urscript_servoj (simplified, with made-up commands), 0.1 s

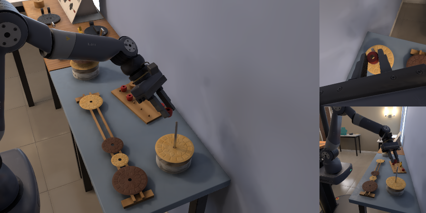R joints -10 30 83 -51 57 -89, 600 -53 1096, 40 -59 -70, -83 -56 -1, 26. Torso joints 527. Base. Camera 240 -704 1745, 35 68 -65, 90 -43 3
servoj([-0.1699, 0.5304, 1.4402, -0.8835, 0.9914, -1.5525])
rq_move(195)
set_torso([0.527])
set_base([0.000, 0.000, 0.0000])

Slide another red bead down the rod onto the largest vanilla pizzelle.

servoj([-0.1630, 0.5349, 1.4343, -0.8826, 0.9874, -1.5584])
rq_move(209)
set_base([0.000, 0.000, 0.0003])
